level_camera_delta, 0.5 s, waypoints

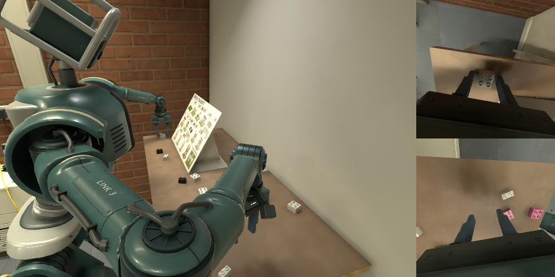R 89 436 425, 0 100 0, -83 0 -55, 48. L -276 508 1268, 1 100 -1, 97 -1 24, 48. Base. Camera 1287, 0 39 92, 100 0 0

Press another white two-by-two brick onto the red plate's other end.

R500500500499500500500 L500500500500500500472 B500500500
